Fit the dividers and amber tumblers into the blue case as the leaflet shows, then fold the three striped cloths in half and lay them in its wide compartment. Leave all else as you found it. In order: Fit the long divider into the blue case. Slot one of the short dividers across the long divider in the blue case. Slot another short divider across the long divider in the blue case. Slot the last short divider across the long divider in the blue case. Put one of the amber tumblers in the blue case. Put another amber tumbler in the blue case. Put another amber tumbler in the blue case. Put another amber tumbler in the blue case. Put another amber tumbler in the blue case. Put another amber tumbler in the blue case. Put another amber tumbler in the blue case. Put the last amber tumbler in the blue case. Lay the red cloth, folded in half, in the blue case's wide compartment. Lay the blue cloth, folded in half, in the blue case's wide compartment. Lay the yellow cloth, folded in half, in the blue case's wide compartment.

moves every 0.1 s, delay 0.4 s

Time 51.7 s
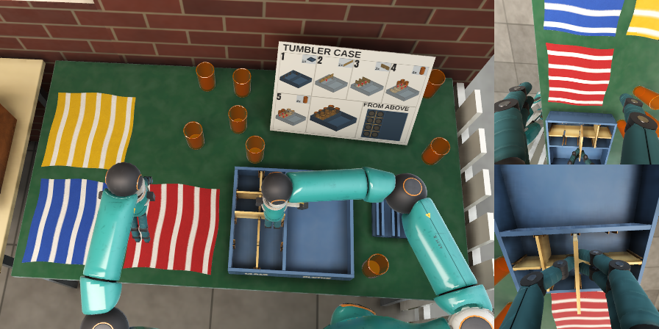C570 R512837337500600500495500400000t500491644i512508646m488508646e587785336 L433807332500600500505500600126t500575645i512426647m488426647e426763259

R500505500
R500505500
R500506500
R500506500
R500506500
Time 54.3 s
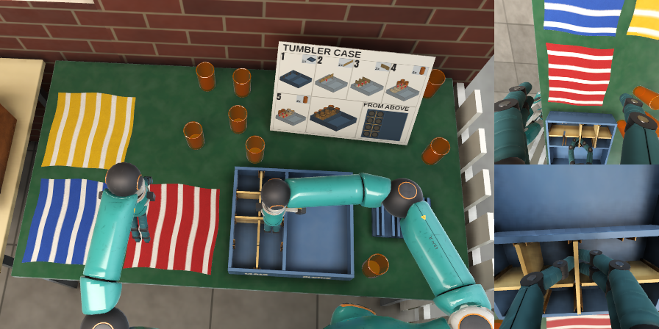C570 R512849337500600499495499400000t500491645i512508646m488508646e587793335 L433807332500600500505500600126t500575645i512426647m488426647e426763259

Rt500505498i500496498m500495498
Rt500499500i500501500m500501500
Rt500498500i500502500m500502500
Rt500497500i500503500m500503500
Rt500496500i500504500m500504500
Rt500492500i500507500m500508500
Rt500494500
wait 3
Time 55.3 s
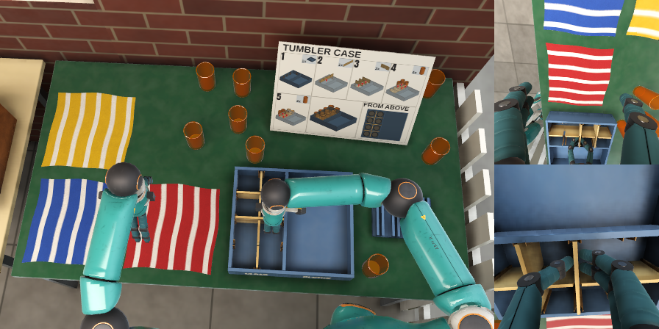C570 R512849337500600499495499400011t500485645i512513646m488513647e587793335 L433807332500600500505500600126t500575645i512426647m488426647e426763259

hold
R500488500
R501475500
R505463500501502500500
R511459499500505500500
R521467499500511500500
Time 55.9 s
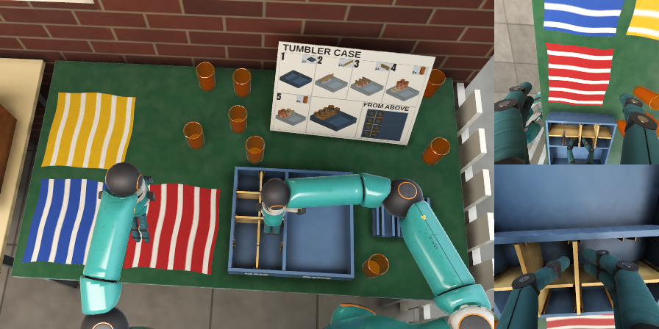C570 R512846337500600499495499400019t500481645i512517646m488518647e587792336 L433807332500600500505500600126t500575645i512426647m488426647e426763259

R531480499501516499500
R536489499501518499500
R537494499500518500500e535497506
R536498499499518500500e535498505
R536500499499518499500
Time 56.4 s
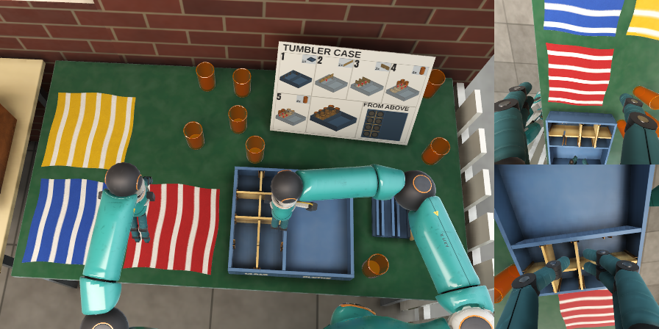C570 R521830337499600500480500402019t500481645i512517646m488518647e595784339 L433807332500600500505500600126t500575645i512426647m488426647e426763259

R536501499499518499500
R535499499500518500500
R536500499500518500500
R536501499499518499500
R536500499499518499500
